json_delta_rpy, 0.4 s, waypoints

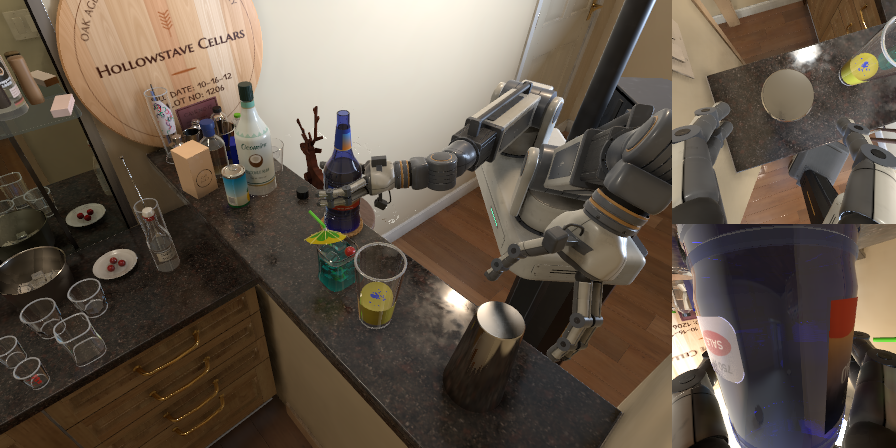R 573 239 126, 99 6 -11, -6 100 3, 108, tips 0 -63 146, 12 62 147, -12 63 146. L 264 597 189, 38 18 -91, 42 -91 0, 118, tips 0 68 146, 12 -67 147, -12 -67 147. Camera 489 951 634, 6 -75 -66, -100 -8 0

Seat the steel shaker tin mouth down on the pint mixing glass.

{"right": {"position": {"x": -59.8, "y": -4.9, "z": 10.0}, "rotation": {"roll": -0.4, "pitch": 0.4, "yaw": 0.3}, "grip": 0.87, "thumb": {"thumb_x": 0.0, "thumb_y": 0.1, "thumb_z": 0.1}, "index": {"index_x": 0.0, "index_y": -0.2, "index_z": -0.1}, "middle": {"middle_x": 0.0, "middle_y": -0.1, "middle_z": -0.3}}, "left": {"position": {"x": 19.5, "y": 6.6, "z": -40.0}, "rotation": {"roll": -0.1, "pitch": 0.2, "yaw": -0.7}, "grip": 0.82, "thumb": {"thumb_x": 0.0, "thumb_y": -6.6, "thumb_z": 0.0}, "index": {"index_x": 0.0, "index_y": 9.1, "index_z": 0.1}, "middle": {"middle_x": 0.0, "middle_y": 9.1, "middle_z": 0.1}}}
